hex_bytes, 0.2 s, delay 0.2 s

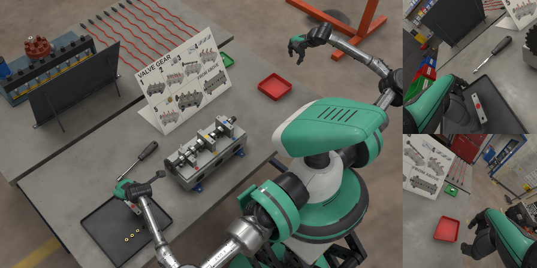R 364 1153 1265, 0 100 0, -43 1 90, 22, tips 15 21 124, 16 72 125, 6 44 74, -10 40 66, -21 39 60. L -276 1325 718, 0 100 0, 69 0 -72, 68, tips 15 10 124, 15 -102 125, 6 -43 74, -10 -40 65, -22 -40 59. Base. Camera 1404, -1 80 61, 100 2 0

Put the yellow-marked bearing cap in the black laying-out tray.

800800800800800800C478008008008008008008008008008008008008008008009318205FD8008008004BB8008008008008008008008008008008008007FB80C80D800800800
